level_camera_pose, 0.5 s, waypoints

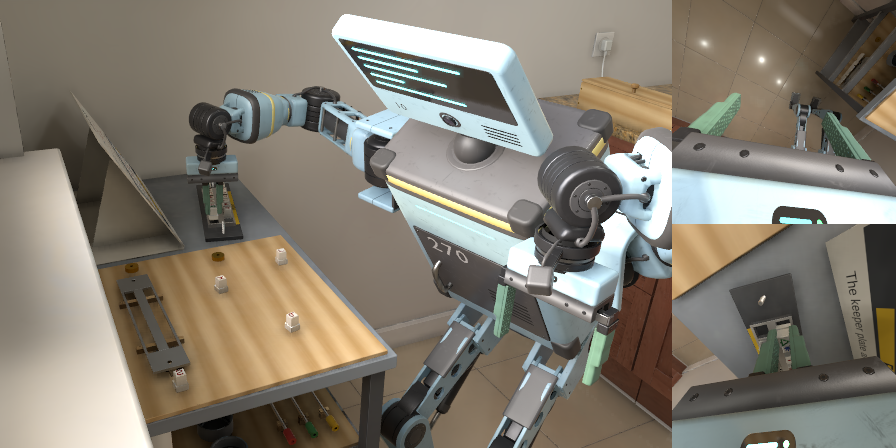R -260 641 1402, -2 100 2, -97 -1 -24, 15. L 264 468 653, 0 100 0, -68 0 74, 110. Base. Camera 697, 1 43 90, 100 -3 0
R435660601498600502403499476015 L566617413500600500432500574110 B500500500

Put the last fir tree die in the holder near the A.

R435663600498600502403499477000 B499500500
